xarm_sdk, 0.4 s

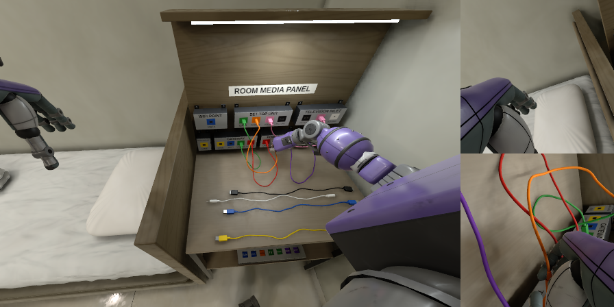R 515 -499 856, 54 -41 -73, 32 91 -27, 8, tips 18 31 107, 18 65 108, 6 43 74, -10 40 66. L 468 152 1187, 0 0 -100, -100 0 0, 96, tips 15 12 123, 21 -106 124, 4 -106 125, -13 -107 122. Base. Head -27 46. Camera 130 -36 1376, 62 -31 -72, -45 -89 0
right.set_servo_cartesian([515.0, -499.2, 855.8, -159.6, 38.7, 173.5])
right.set_gripper_position(73)
right.move_thumb(17.8, 30.8, 106.7)
right.move_index(17.6, 64.6, 107.9)
right.move_middle(6.1, 43.3, 74.2)
right.move_ring(-10.1, 40.4, 66.4)
left.set_servo_cartesian([467.9, 152.4, 1187.1, -179.9, -0.1, -90.0])
left.set_gripper_position(850)
left.move_thumb(15.1, 12.0, 123.1)
left.move_index(21.1, -105.7, 124.2)
left.move_middle(4.0, -106.2, 125.3)
left.move_ring(-12.5, -106.9, 121.5)
base.move(0.0, 0.0, 0.0)
head.move(-26.8, 45.8)

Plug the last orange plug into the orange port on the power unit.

right.set_servo_cartesian([519.0, -499.7, 857.0, -159.6, 38.8, 173.5])
right.set_gripper_position(65)
right.move_thumb(17.5, 30.3, 106.7)
right.move_index(17.6, 62.5, 108.0)
right.move_middle(6.0, 43.4, 74.5)
right.move_ring(-10.0, 40.4, 66.5)
left.set_servo_cartesian([468.2, 152.5, 1187.4, -179.9, -0.1, -90.0])
